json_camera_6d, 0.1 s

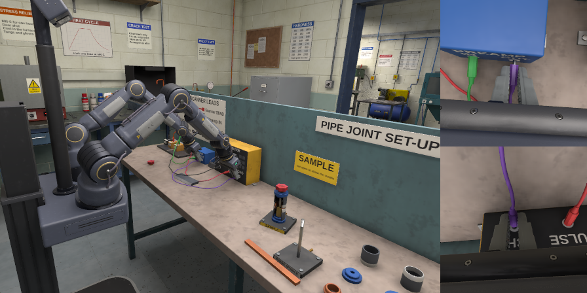R 76 145 1312, 35 76 54, -62 -25 75, 10. L -125 73 1566, 36 76 54, 61 24 -75, 10. Base. Camera 1401, 3 -96 -28
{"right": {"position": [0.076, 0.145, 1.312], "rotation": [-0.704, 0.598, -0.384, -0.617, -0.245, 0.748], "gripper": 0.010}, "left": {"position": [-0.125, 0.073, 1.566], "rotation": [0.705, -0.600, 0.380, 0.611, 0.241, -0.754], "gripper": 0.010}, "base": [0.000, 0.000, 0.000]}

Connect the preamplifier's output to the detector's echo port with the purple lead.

{"right": {"position": [0.089, 0.142, 1.321], "rotation": [-0.700, 0.605, -0.379, -0.616, -0.245, 0.748], "gripper": 0.000}, "left": {"position": [-0.114, 0.070, 1.574], "rotation": [0.704, -0.601, 0.379, 0.611, 0.241, -0.754], "gripper": 0.000}, "base": [0.000, 0.000, 0.000]}
